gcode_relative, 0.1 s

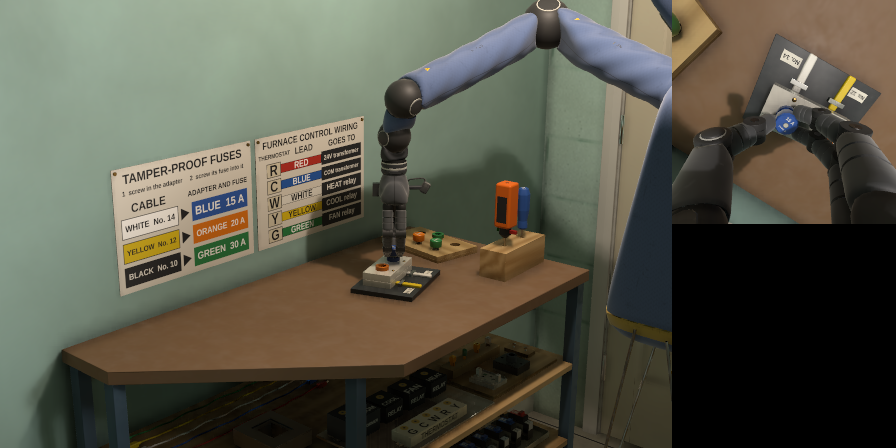R 759 80 82, 0 0 -100, -67 75 0, 19, tips 0 -21 176, 15 21 178, -15 21 178. Camera -669 1781 808, 66 -69 -29, -73 -69 -1

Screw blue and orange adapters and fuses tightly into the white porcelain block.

G91 G1 X-0.5 Y-0.3 Z-0.1 A0.0 B0.0 C-10.9 S4.2
